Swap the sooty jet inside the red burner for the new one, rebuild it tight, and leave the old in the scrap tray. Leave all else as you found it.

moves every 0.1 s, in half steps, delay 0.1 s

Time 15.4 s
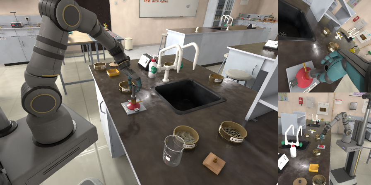C531 R489593416500600501573501432029t513518604i520560605m505561605e440506370

R497500497497652500500
R497500500497652500500
R500498500498642501500e536552537
R500500500498624501500e515538537
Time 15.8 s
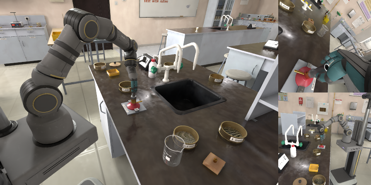C531 R489593415500600501498501400029t513518604i520560605m505561605e450515379

R500500500498606501500e484530550
R498498501498590501500e463526562
R501496504502562499500
Re476512531
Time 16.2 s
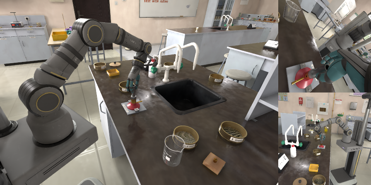C531 R489594415499600499438499421029t513518604i520560605m505561605e450521387

R503496500502514499500
hold
hold
hold
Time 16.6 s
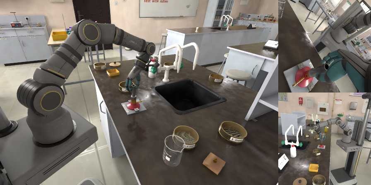C531 R489593415500600500427500431029t513518604i520560605m505561605e447523390

R500500500500496500500t500501500i500498500m500497500
R500500500500490500500t500507500i500492500m500491500
R500500500500478500500t500510500i500489500m500489500
R502500499500462500500t500510501i500495500m500495500
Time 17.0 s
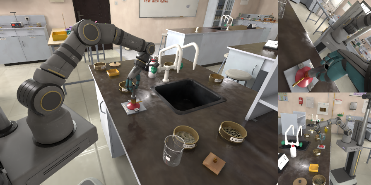C531 R489593415500600500429500429021t513522604i520556605m505555606e446523391

R502500499500440500500t500502501i500495500m500496500
R502500499500418500500t500503498i499498499m500497498
R502500499500392500500t500510496i499494498m500493497
R502500499500372500500t501517493i498493497m500491496
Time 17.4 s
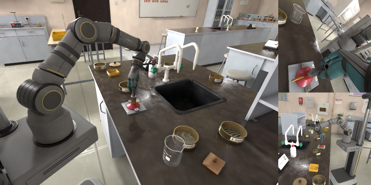C531 R489593415500600500464500407013t514525604i520551605m505551605e442520391

R502498499500358500500m500493497
R504498499500352500500t498517494i499491497m500492497
R504498499500348500500
R503496500500348500500t494516494i499493498
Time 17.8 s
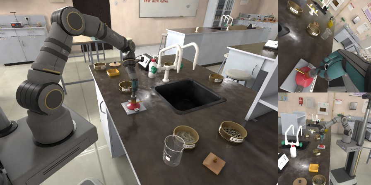C531 R489594415500600501531501405009t518527604i520549604m505550605e434513387

R500498500500348500500i499496499m499491496
R496498498500348500500
R495498497500348500500t496514495i499496499m499491496
R493496495500352500500
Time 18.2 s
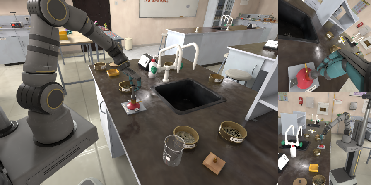C531 R490594416499600500591501459001t521533602i519545603m505549605e427504373

R495496494500370500500t493509497i499495498m500490496
R496496493500394500500
R496498493500412500500t491505498i499493497m500490496
R496498493501422502500t492505498i499495498m500491496
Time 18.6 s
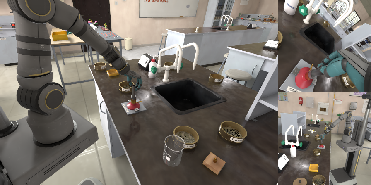C531 R489593417499600499596501528000t523539600i519545604m505548605e425499360

R498498491503434500500t492502499i499496499m500492496
R501498492503446500500t492500500i499497499m500492496
R502498490503454500500t491498501i499497499m500493497
R502498490501458502500t491496502i500497499
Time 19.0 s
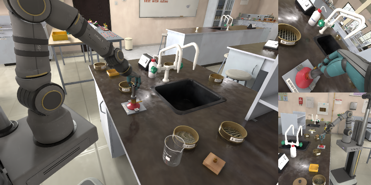C531 R489593417500600499580501561000t523540600i519546604m505549605e424499356

R502498490501460502500t490496502i500497499m500494498
R502498493503460503500t490496502i500497499m500495498
R502498493503456503500t489494502i500498499m500496498
R502498493503434503500t489493503i500499500
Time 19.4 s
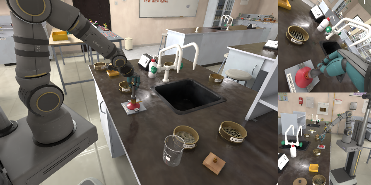C531 R489594416501600498564501577000t524539600i520547605m505549606e426499356

R503496495504410502500m500495498
R505496496505386503500t490499501i499496499m500493497
R506496498505368503500t491503499i498494497m500491496
R506496498505356503500t491501500i499495498m500492497
